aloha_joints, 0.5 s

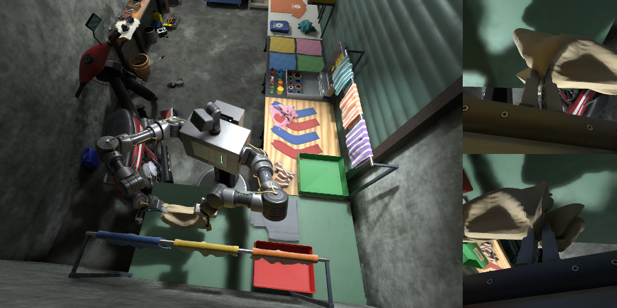R joints 116 24 -98 97 -69 36 -27, 506 -85 1124, -12 35 -93, 30 -88 -37, 8. L joints 130 28 -108 123 -56 24 30, 442 110 1125, 8 -25 -96, 31 -91 26, 7. Torso joints 734. Base. Camera 635 336 2278, -45 -18 -88, -41 91 2
[2.274, 0.483, -1.885, 2.145, -0.985, 0.415, 0.530, 0.06, 2.025, 0.418, -1.716, 1.696, -1.198, 0.620, -0.464, 0.07, 0.734, 0.000, 0.000, 0.000]

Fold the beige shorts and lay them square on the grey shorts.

[2.350, 0.681, -1.941, 2.260, -1.055, 0.470, 0.423, 0.07, 1.997, 0.253, -1.643, 1.677, -1.167, 0.564, -0.298, 0.04, 0.735, 0.000, 0.000, 0.000]
